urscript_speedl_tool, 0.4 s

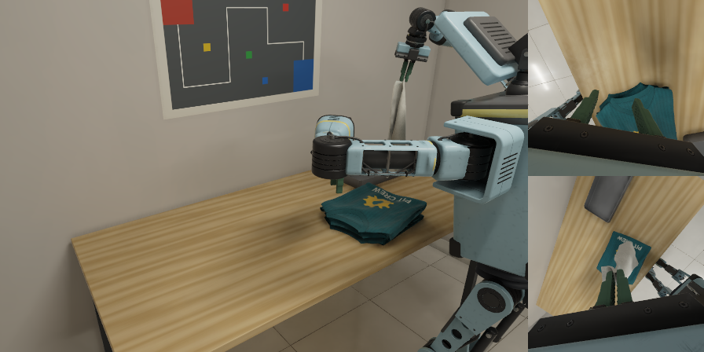R 523 217 1456, -12 98 16, 97 15 -20, 6. L 242 540 1199, 0 100 0, -11 1 99, 60. Base. Camera 779, -1 39 92, 100 2 0

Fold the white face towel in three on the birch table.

speedl(in_tool([0.000, 0.000, 0.000, 0.00, 0.00, 0.00]), a=5) # right
rq_move(239) # right
speedl(in_tool([0.000, 0.000, 0.000, 0.00, 0.00, 0.00]), a=5) # left
rq_move(116) # left
set_base([-0.009, 0.102, 0.000])
